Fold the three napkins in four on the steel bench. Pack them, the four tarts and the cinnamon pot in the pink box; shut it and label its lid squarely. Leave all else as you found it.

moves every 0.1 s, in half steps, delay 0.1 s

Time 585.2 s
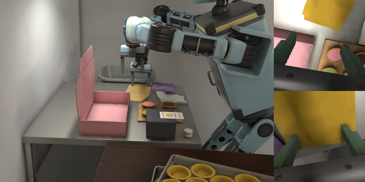C521 R506645658501600500402501519077e536554720 L493610606500600500600500495080e518553532

R489508502500496500500e497498495
R487508501500492500500
R485506503500492500500
R483506502500492500500
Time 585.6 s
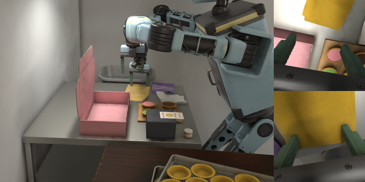C521 R503645659501600500401501515078e535554719 L493610606500600500600500495080e518553532

R483508502500490500500
R483506502500490500500
R485506503500490500500
R485506503500490500500
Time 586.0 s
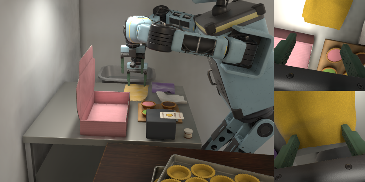C521 R500645659501600500400501508078e534554718 L493610606500600500600500495080e518553532

R487506503
R491506502500496500500
hold
hold
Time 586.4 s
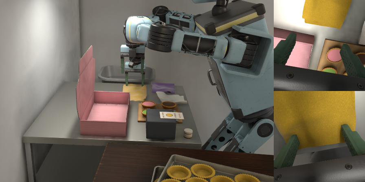C521 R498645659500600500400500504078e534555717 L493610606500600500600500495080e518553532

hold
R500502500 L502502500500494500497
R500494500 L506502501500490502496
R498486500 L507502504502484502500
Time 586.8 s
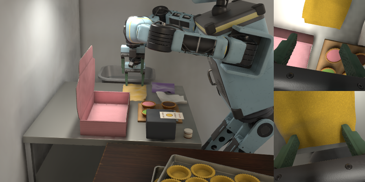C521 R498645659501600500400501504078e534554717 L494610606500600500600500499076e518552532

R498478498500498500497 L511502505502480502500
R495470497500494498500 L513506505502478502500
R491466494500488498500e499482494 L513506507500476502496
R488462491499478496500e498478489 L512506509500472502500e501490504
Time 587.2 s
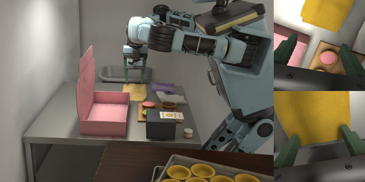C521 R497640659501600500400501501075e534553718 L496611607498600501599502513072e518552532

R486460491499470496495 L512506509501472504500
R484462488499468496500 L514506509501472504500
R487470487499468494500 L514508509502472502496
R487478487499468496500 L514508511502472502500
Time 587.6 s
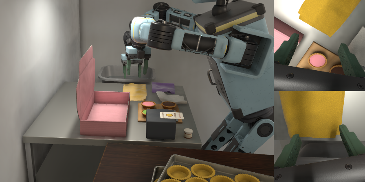C521 R493631656505600500403505476070e533549715 L499612609495600500593504536068e518551533

R489486485497470495496 L513510513503472503500
R489490483497470495500 L515510516503470503500
R488490481497468497500 L515510518503470505496
R487490477497466497500 L516512522503468505500
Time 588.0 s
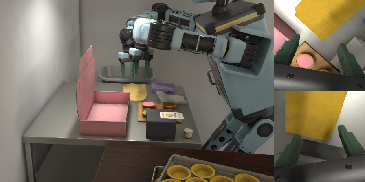C521 R491628653508600499410507456066e532550712 L502614612493600501584505554064e518551534

R487490477497466497496e487498475 L515512524503468503500e499494524
R489492477497466495500 L513512523503468503500e499494522
R491494477497466495500 L513512523503468505495
R493496476497466497500 L513514523503468503500
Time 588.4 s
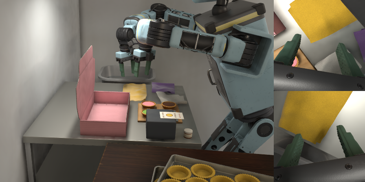C521 R488626648512599499427508432062e528551706 L505617618489599501566506575059e517551540

R493494478497468497496 L509512523503468503500
R494496480497470497500 L505512522503470505500
R498500481497472497500 L505514522503474505497
R498500481497472497500 L502514519503476503500
